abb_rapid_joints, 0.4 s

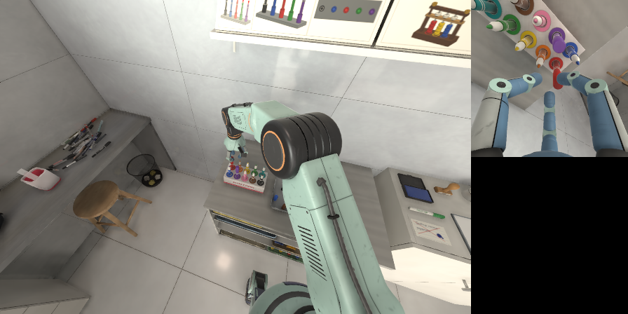R joints -38 49 70 -6 55 -62, 496 381 170, 3 -1 -100, -22 98 -2, 26, tips 0 -21 146, 18 11 146, -19 11 146. Torso joints 302. Base. Camera 42 234 787, 58 19 -79, 31 -95 0
MoveAbsJ [-37.5,48.8,70.1,-6.2,55.3,-61.7], vmax, fine, tool0;
g_MoveTo 26.3;
Set_thumb [0.0,-20.8,146.0];
Set_index [18.0,10.6,146.4];
Set_middle [-18.8,11.0,146.1];
Set_torso [302.1];
Set_base [0.0,0.0,0.0];

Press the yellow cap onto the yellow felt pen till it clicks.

MoveAbsJ [-28.1,41.4,82.0,-5.2,52.0,-61.7], vmax, fine, tool0;
g_MoveTo 29.9;
Set_thumb [0.0,-22.0,146.0];
Set_index [20.5,11.1,146.4];
Set_middle [-20.4,12.1,146.2];
Set_base [-0.2,-0.2,0.0];
